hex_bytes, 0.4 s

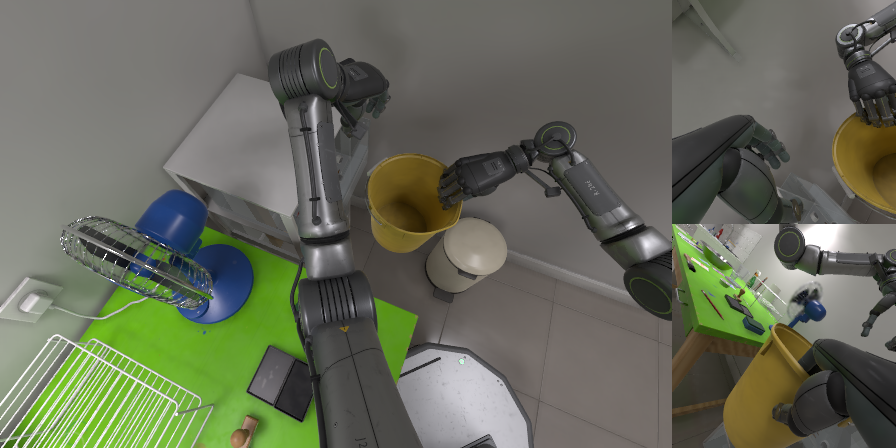R 260 692 374, -40 92 -2, -87 -39 -30, 0, tips 16 45 148, 24 64 149, 5 59 147, -15 59 145, -33 62 130. L 36 489 463, -2 98 20, -71 12 -69, 51, tips 18 -22 148, 25 -91 150, 5 -90 149, -15 -90 145, -33 -92 130. Camera 1542, -4 91 42, 100 4 0

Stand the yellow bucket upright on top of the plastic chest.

86FA294D68117E288AFFF800800800800800800800800800800800800800800800A029CD5E79089279849498008047FF80081880080081B801800819801800800800
